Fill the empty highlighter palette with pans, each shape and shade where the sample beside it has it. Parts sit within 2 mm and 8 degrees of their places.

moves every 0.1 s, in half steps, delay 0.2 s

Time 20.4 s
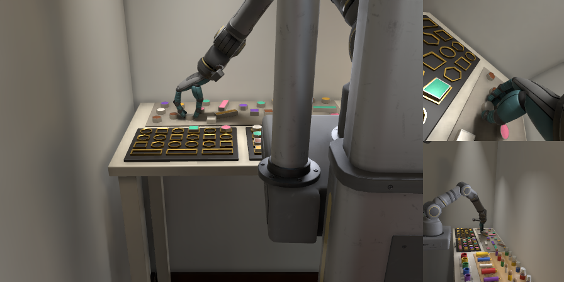C524 R483600519500600499404501528020t513523605i518556606m503557605e547500470

Rt500509497i499495498m501499499
Rt501513496i499492497m501498498
R500498500t500511497i500493498
R500486500i500493498m500496499
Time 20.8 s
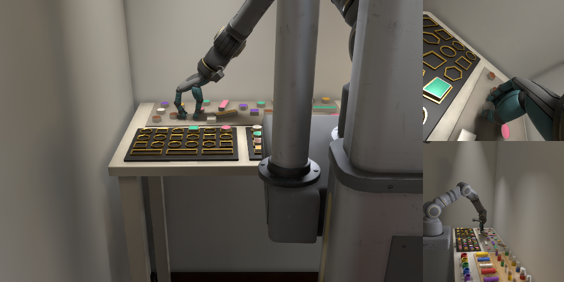C524 R483600519500600499404500528018t513524605i518555606m503555606e547500470

R499474498m500496499
R489458490t501511497
R475450478i499493498
R449456454
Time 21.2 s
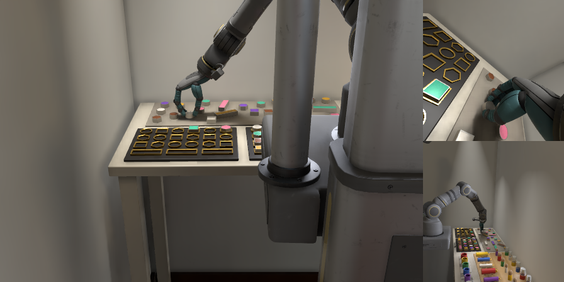C524 R483598519500600500404501528017t513525605i518554605m503555605e546499470

R424468431
R403482416i500492498
R395492409
R403500416501500502500
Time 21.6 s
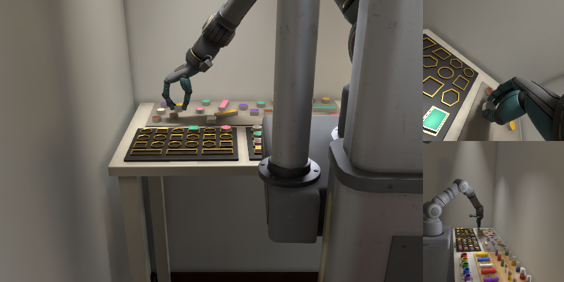C524 R474592511500600500404500528017t513525605i518554605m503555605e543495465

R420504429
R445510451
R469512472
R487516487
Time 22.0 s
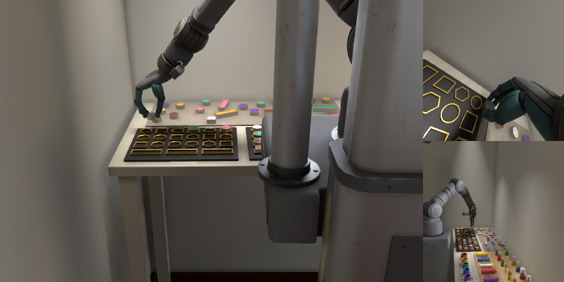C524 R460592499500600500404500528017t513525605i519554605m503555605e534494459

R497514495
R499510498
R500506500t502512497i499493498
hold
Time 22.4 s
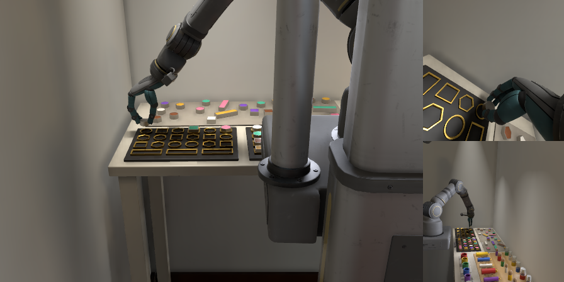C524 R457594496500600500404500528017t513525605i519554605m503555605e532496458

hold
hold
R504504500
R504510500
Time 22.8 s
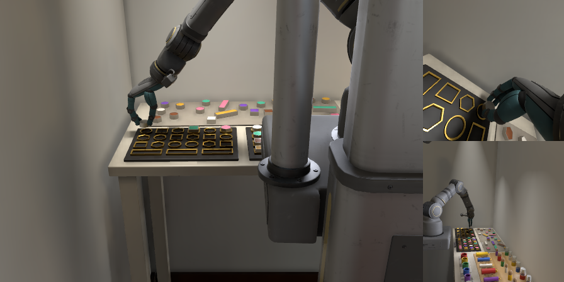C524 R457595496500600500404500528016t513525605i518554605m503555605e532496458

R504516500
R503518501t501509498i499495499
R503514501t500503499i500498499m500499499
R503510501t500499500i500501500m500501500
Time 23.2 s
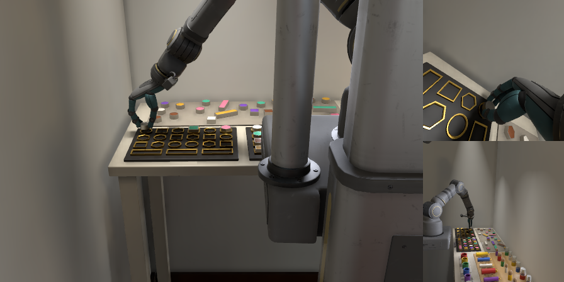C524 R457597496500600500404500528016t513525605i518554605m503555605e532497459

Rt500499500i500501500m500502500
Rt500498500i500502500m500502500
Rt500498500i500502500m500503500
Rt500495500i500504500m500504500
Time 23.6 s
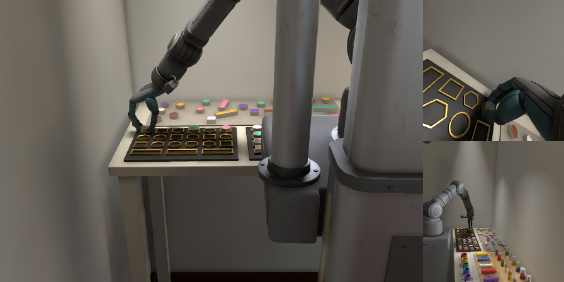C524 R457599496500600500404500528020t513524605i519556606m503557605e532498460

Rm500502500
Rt500497500i499502500
R502496499m500499500
R502488499
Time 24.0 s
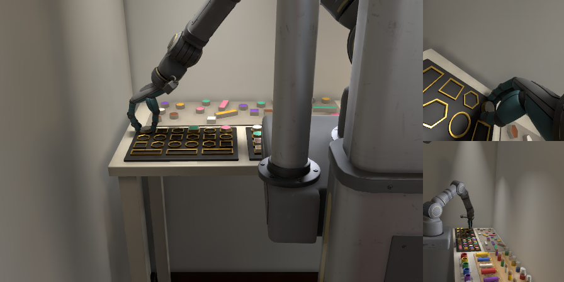C524 R457599496500600500404500528027t513519605i519559606m503560605e532499461

R504476502500502500500
R507464512500504500500e496478477
R515456526500508500500t500498500i500502500m500502500
R529462548500514500500
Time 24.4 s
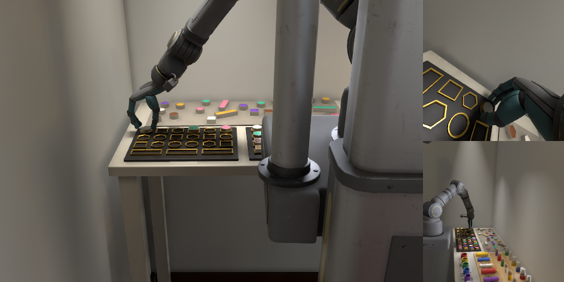C524 R457597496500600500404500528028t513519605i518559606m503559605e532498460

R543472572500522500500i500502500m500502500
R554486591500526500500
R559492600500528500500
R558500593500528500500
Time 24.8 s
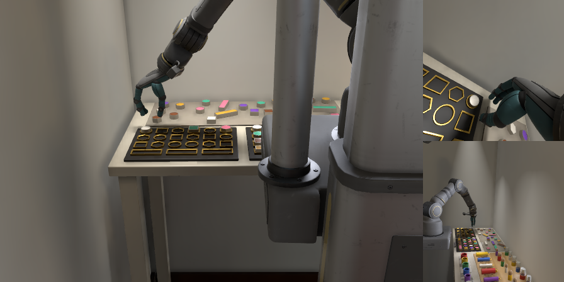C524 R462591504500600500407500536031t513517605i518561606m503561605e533494457

R551502581500524500500
R538506559500518500500
R524506537
R513508518502506499500
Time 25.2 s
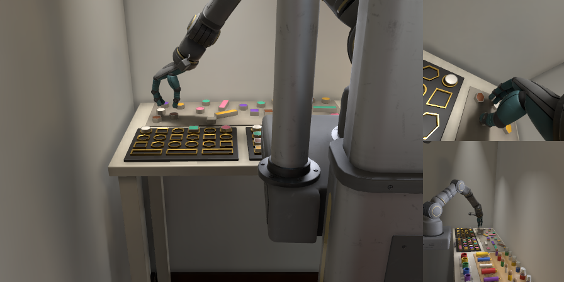C524 R470591518500600500413500549031t513517605i518562606m503561605e534496460

hold
hold
hold
hold
